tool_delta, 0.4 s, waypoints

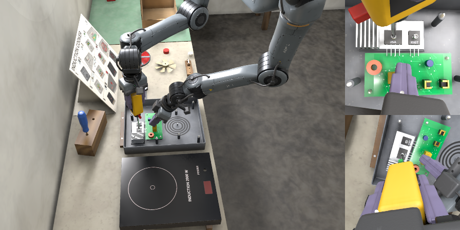R -144 927 936, 1 100 0, 84 -1 53, 46. L -83 1066 953, -50 86 5, 10 0 99, 0. Base. Camera 1900, 0 73 68, 100 0 0

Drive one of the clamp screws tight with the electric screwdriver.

R500502504501500500490 L497500504500500500500
